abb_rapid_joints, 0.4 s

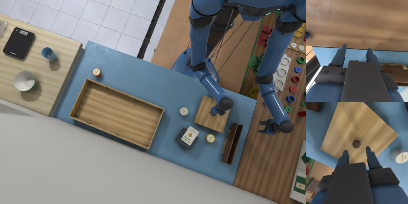R joints -28 18 101 0 -113 1, 497 5 113, 10 6 -99, 46 -89 0, 52. L joints 14 29 80 0 -108 52, 585 345 86, 0 0 -100, 91 -41 0, 60. Torso joints 731. Base. Camera 647 -421 1371, -15 -1 -99, -6 100 0
T_ROB_R: MoveAbsJ [-27.8,18.4,100.9,0.2,-112.7,0.5], vmax, fine, tool0;
T_ROB_R: g_MoveTo 51.8;
T_ROB_L: MoveAbsJ [14.5,28.8,79.7,0.3,-108.4,51.7], vmax, fine, tool0;
T_ROB_L: g_MoveTo 60.5;
Set_torso [731.0];
Set_base [0.0,0.0,0.0];

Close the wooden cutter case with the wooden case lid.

T_ROB_R: MoveAbsJ [-27.8,4.6,124.4,0.3,-112.6,0.6], vmax, fine, tool0;
T_ROB_R: g_MoveTo 91.8;
T_ROB_L: MoveAbsJ [14.5,28.9,79.3,0.3,-108.3,51.7], vmax, fine, tool0;
Set_base [-0.1,-0.1,0.0];
